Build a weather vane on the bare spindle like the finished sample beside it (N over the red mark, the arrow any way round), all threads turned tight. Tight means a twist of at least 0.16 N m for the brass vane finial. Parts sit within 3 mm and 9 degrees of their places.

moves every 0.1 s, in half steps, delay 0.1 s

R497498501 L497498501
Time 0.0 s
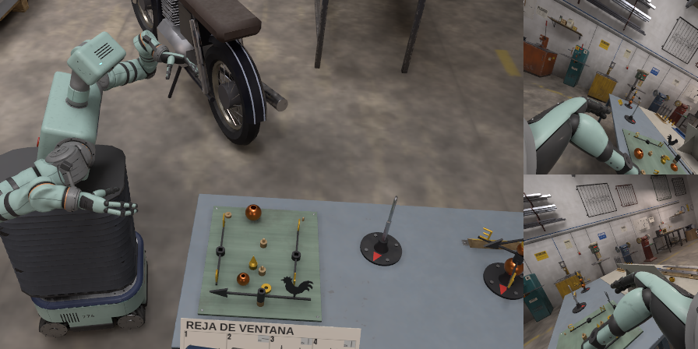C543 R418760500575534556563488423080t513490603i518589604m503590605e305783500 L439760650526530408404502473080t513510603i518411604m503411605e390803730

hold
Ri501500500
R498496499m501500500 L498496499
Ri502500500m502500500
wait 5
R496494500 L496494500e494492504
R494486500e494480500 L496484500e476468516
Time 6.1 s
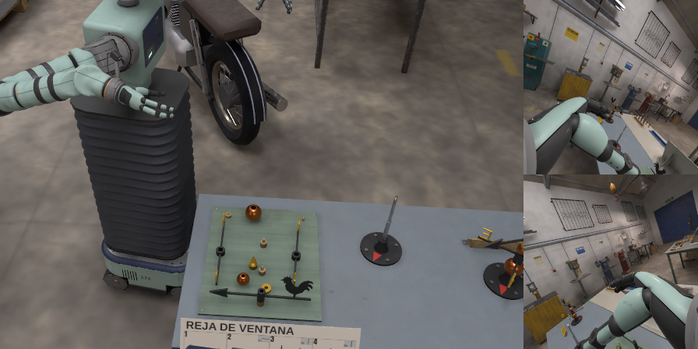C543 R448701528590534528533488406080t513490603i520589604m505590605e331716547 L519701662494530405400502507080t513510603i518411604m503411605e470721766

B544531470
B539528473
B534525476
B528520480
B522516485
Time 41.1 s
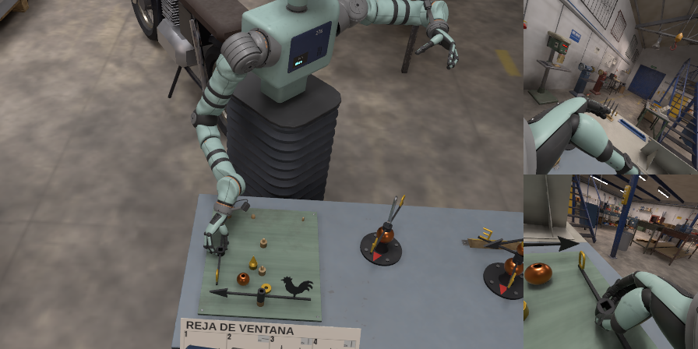C543 R479837521527587458416500446022t513522604i520556605m505557605e460783620 L631701593439530427424502565080t513510603i518411604m503411605e658721704

R499476502
R502454501
R516434503500496500500
R537420505500490500500e497498501
R563426505500482500500e503502493
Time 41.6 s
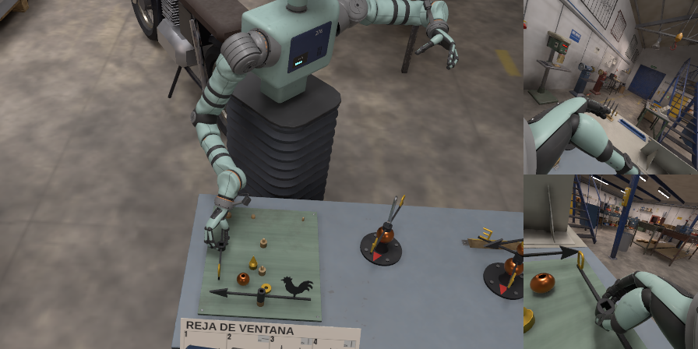C543 R480829521527587458416500445022t512522604i520556606m505557605e460783622 L631701592439530427424502565080t513510603i518411604m503411605e658721704

R583438505500478500500e514508487
R591444506500476500500e520510483
R591444506500474500500t503516495e525512478
R590444508500474500500e529514473
R590444508501476498500e535514469
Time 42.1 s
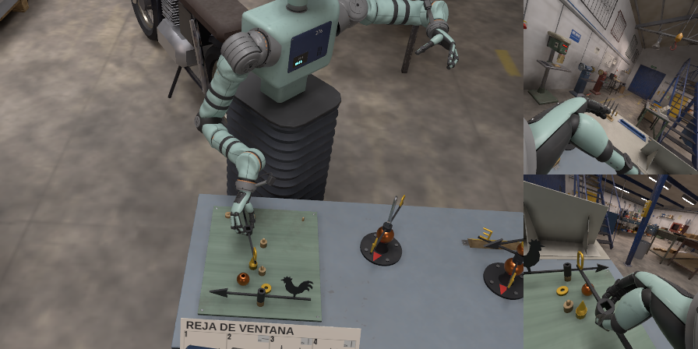C543 R503811523535587465429500429022t512522604i521556606m505557605e464785618 L631701593439530427424502565080t513510603i518411604m503411605e658721704

R591444506499476497500e531510459
R591444506498474499500e529508452
R590444508500474500500e536506446
R590444508501476498500e548506449
R588444507501476498500e561506454
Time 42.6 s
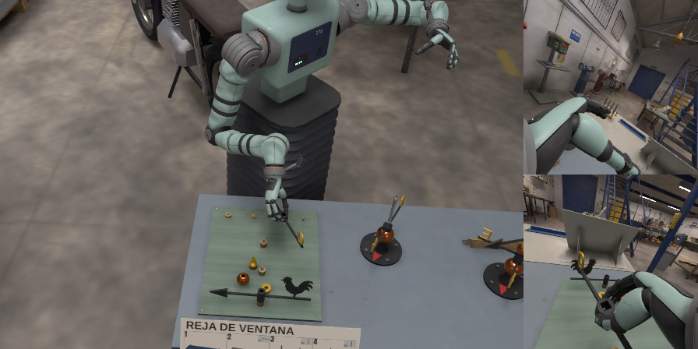C543 R529797525542587474448499415022t513522604i521556606m505557605e474788606 L631701593439530427424502565080t513510603i518411604m503411605e658721704

R590444508501474498500e558500444
R590444508500474500500e553494436
R589444505500476500500e564490442
R591444506501476498500e564484442
R592448508501476498500e559478438
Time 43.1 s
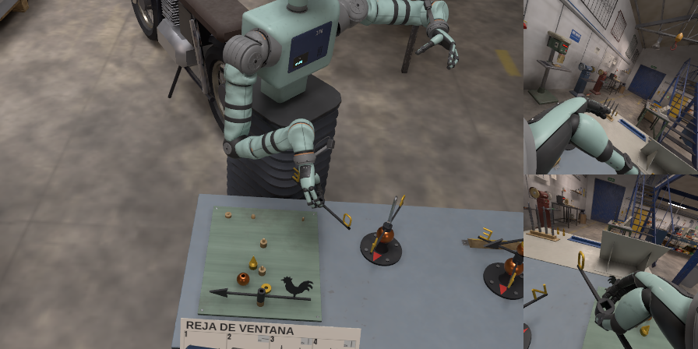C543 R555782527547587485469500405022t513522604i521556606m505557605e491788591 L631701593439530427424502565080t513510603i518411604m503411605e658721704

R586456506501476498500e558478451
R580466506499478497500e557480463
R571478506498482499500e542482472
R562490507500484500500t502515496i498490497e532484476
R560496506501484498500
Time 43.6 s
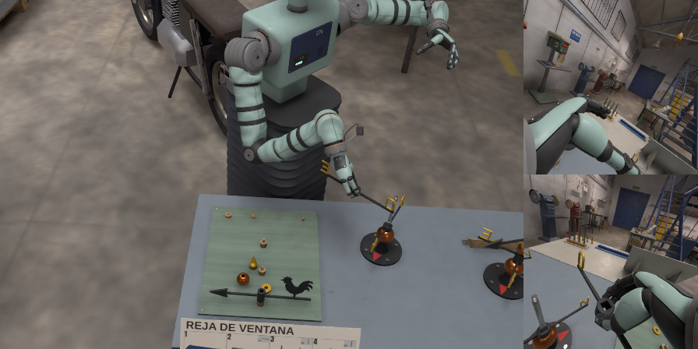C543 R579773529549587495490500401022t513522604i521556606m505557605e507782578 L631701593439530427424502565080t513510603i518411604m503411605e658721704

R563500505501484498500
R566500504501486498500
R563500505501490498500
R550500504499494497500e521480476
R535500504e512482477
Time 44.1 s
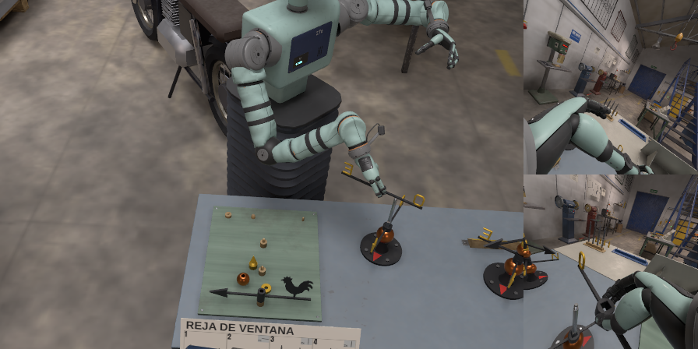C543 R598773530549587502503500400022t513522604i520556606m505557605e516777573 L631701593439530427424502565080t513510603i518411604m503411605e658721704

R517500501
R504498500
hold
hold
hold
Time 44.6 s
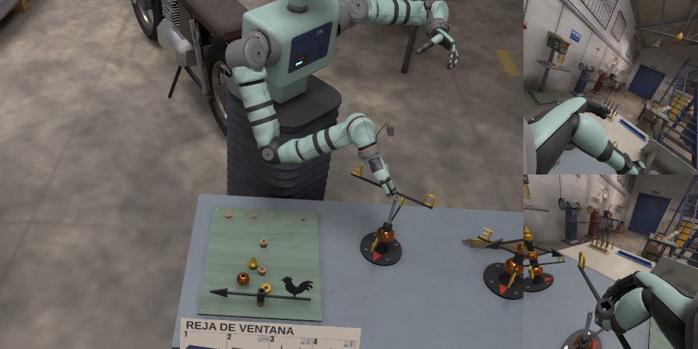C543 R603773530550587502504500400022t513522604i520556606m505557605e518774570 L631701593439530427424502565080t513510603i518411604m503411605e658721704

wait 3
R496498500
hold
R496496500
hold
hold
R514500502
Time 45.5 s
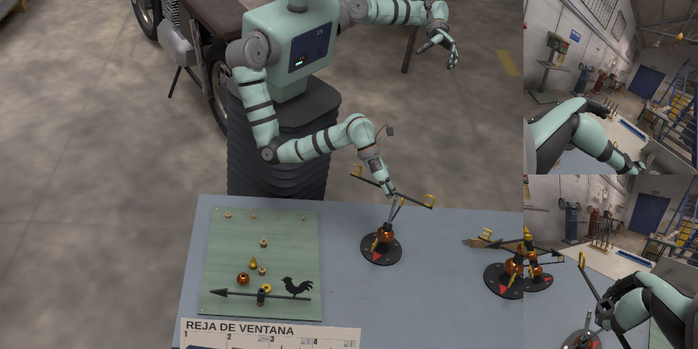C543 R603774530550587502504500400022t513522604i520556606m505557605e518774570 L631701593439530427424502565080t513510603i518411604m503411605e658721704

R531504504497502501500
R527506503e516488494
R513506501e501490487
R502508501e495496491
R497512501e494500498
